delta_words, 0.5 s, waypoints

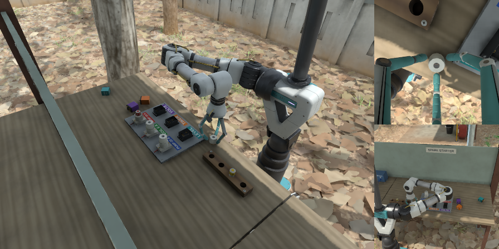R 127 743 766, 0 100 0, -54 0 84, 46, tips 0 -29 200, 26 15 199, -25 15 200. Base. Camera 775, 0 65 76, 100 -1 0

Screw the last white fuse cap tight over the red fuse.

R right 0 tipaway 0 close 11t500507500i496498500m505497500 B500499500
